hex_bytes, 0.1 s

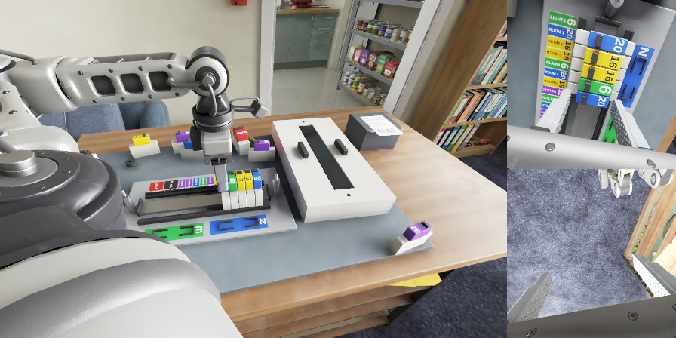R 430 110 -183, 0 100 0, -66 0 75, 110. L -67 314 354, 0 100 0, 16 0 -99, 55. Base. Head 49 40. Camera 411, 0 64 77, 100 0 0

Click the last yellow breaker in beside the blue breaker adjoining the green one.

8008008008008008000007EA7EE73880380381E805800800800800800
